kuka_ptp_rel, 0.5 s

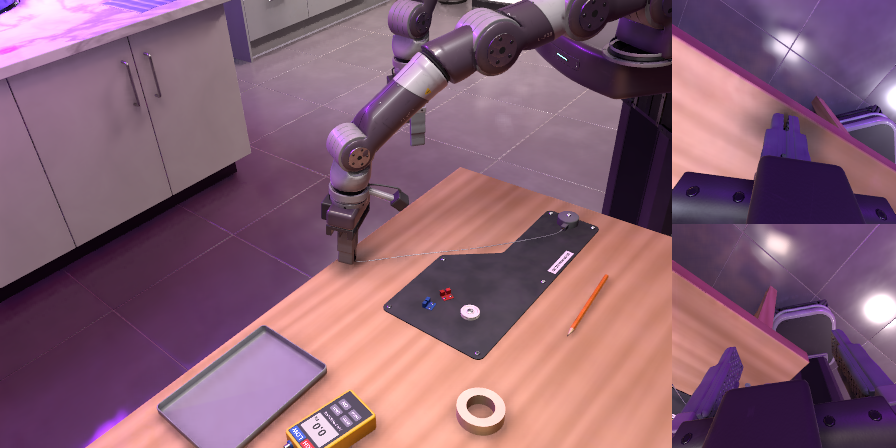R joints -33 47 15 79 0 39 33, 455 69 127, 0 0 -100, 0 -100 0, 94. L joints 14 89 -1 37 4 51 -43, 630 315 15, 10 -4 -99, -45 -89 -1, 3. Torso joints 813. Camera 690 1202 707, -4 -82 -57, -99 11 -9

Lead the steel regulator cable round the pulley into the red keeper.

L: PTP_REL {A1 0.56, A2 -3.81, A3 1.01, A4 3.08, A5 0.09, A6 -0.24, A7 -0.13}
L: GRIP(0.0)
